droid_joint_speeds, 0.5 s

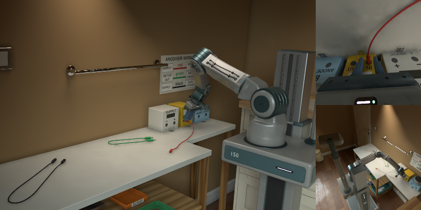R joints 94 67 -46 78 83 47 -79, -249 -626 816, -2 -43 -90, 100 -2 -1, 30. Torso joints 517. Base. Camera 1317 568 1341, -72 -66 -22, -68 73 3

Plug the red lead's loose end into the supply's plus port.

[-0.13, -0.35, -0.11, 0.37, -0.12, 0.16, -0.28, 0.73, -0.002, 0.000, 0.000, -0.002]
